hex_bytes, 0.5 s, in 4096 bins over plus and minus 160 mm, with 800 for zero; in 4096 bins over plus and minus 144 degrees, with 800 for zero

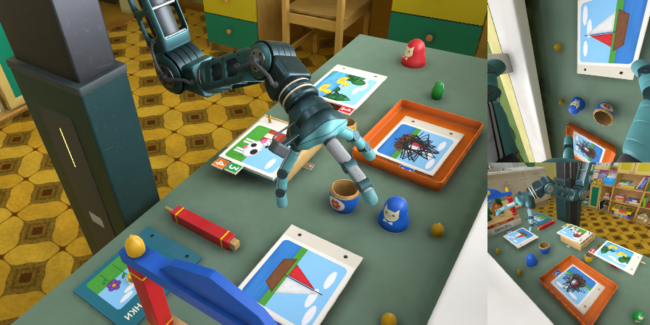R 124 503 542, 36 86 -37, -26 47 84, 148, tips 0 -103 140, 89 51 140, -90 52 141. Base. Camera 670, -5 63 78, 100 7 0

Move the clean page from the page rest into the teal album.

800800800800800800000800800800800800800800800800773800800
